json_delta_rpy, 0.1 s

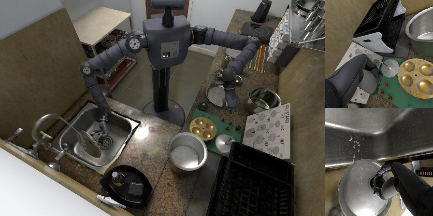R 479 -607 69, 67 -66 36, 69 37 -62, 31, tips 15 27 124, 24 70 125, 6 74 125, -10 43 56, -22 42 51. L 585 208 244, 0 0 -100, -100 -9 0, 0, tips 21 -44 80, 17 -47 124, 6 -44 75, -10 -40 66, -22 -39 60. Base. Camera 1012 -303 1028, -56 16 -81, 26 96 1

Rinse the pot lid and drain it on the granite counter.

{"right": {"position": {"x": -1.4, "y": -1.8, "z": -0.2}, "rotation": {"roll": -0.2, "pitch": 0.2, "yaw": -0.2}, "grip": 0.16}}
